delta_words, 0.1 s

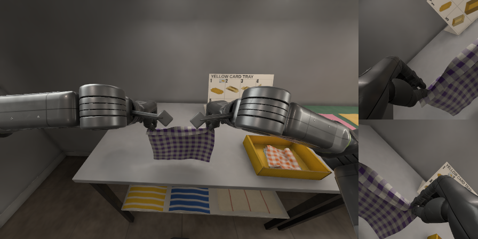R 109 278 316, 1 97 26, -15 -26 95, 0, tips 14 42 125, 22 52 126, 2 50 125, -13 47 122, -28 49 109. L -95 278 321, 0 97 25, -19 24 -95, 0, tips 18 -36 125, 21 -50 126, 2 -47 124, -13 -46 122, -28 -49 109. Base. Head 2 34. Camera 1358, 0 62 79, 100 0 0

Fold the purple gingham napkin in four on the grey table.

R right 0t506539479i497478489m502490494l500500500 L right 1t503460479i497523489m502507495l500500500 B500500500 E499500
